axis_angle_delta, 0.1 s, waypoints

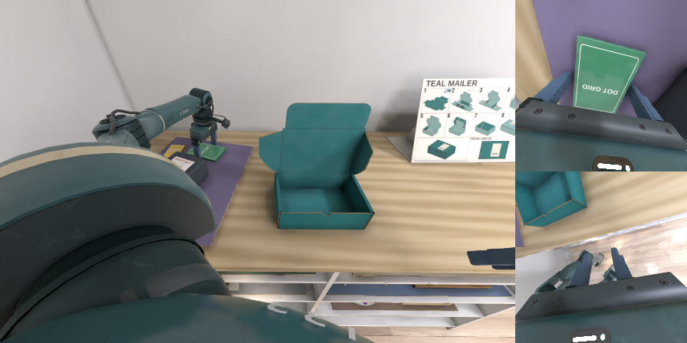R 453 -85 167, 7 45 -89, 69 -67 -28, 36. L 384 679 22, -4 8 -100, -90 -44 0, 103. Base. Head 47 41. Camera 87 62 478, 51 55 -66, 73 -68 0

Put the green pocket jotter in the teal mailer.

right position: 0.0 0.0 0.0
left position: 0.0 0.0 0.1; rotation: -0.02 -0.65 0.76 0.3; gripper: 10.0
base: 0.0 -0.1 0.0
head: -0.2 0.0
